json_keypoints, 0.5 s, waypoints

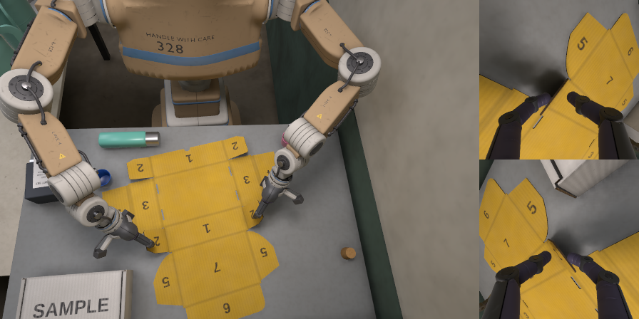R 593 -184 69, 26 35 -90, -54 -72 -44, 22, tips 0 -19 146, 0 20 147. L 545 151 69, 35 -26 -90, 72 -54 44, 23, tips 0 20 146, 0 -20 147. Base. Camera 697 -19 960, -33 14 -93, 13 99 10
{"right": {"points": [561.8, -225.5, 176.6, 604.8, -168.3, 78.0, 581.9, -198.7, 59.4], "thumb": [0.0, -19.4, 146.5], "index": [0.0, 19.6, 146.9]}, "left": {"points": [503.5, 182.7, 176.5, 560.8, 139.5, 78.0, 530.2, 162.6, 59.3], "thumb": [0.0, 19.5, 146.1], "index": [0.0, -19.7, 146.6]}, "base": [0.0, 0.0, 0.000]}

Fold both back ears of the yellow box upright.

{"right": {"points": [551.5, -161.1, 187.1, 594.1, -104.1, 88.2, 571.6, -133.8, 70.1], "index": [0.0, 18.6, 145.9]}, "left": {"points": [512.5, 117.9, 186.7, 569.5, 74.9, 88.0, 539.5, 97.5, 69.6], "thumb": [0.0, 19.6, 146.1], "index": [0.0, -18.0, 146.3]}, "base": [0.1, 0.0, 0.000]}
